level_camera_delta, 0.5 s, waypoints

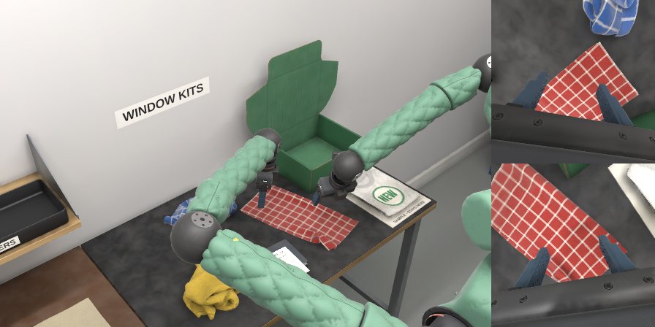R 244 1123 1328, -16 91 38, 95 4 31, 76. L 32 1123 1350, -9 100 2, -1 -2 100, 75. Base. Camera 1223, -1 59 81, 100 2 0

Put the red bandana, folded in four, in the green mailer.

R474513557468559497507 L557512472503440488508 B500500500
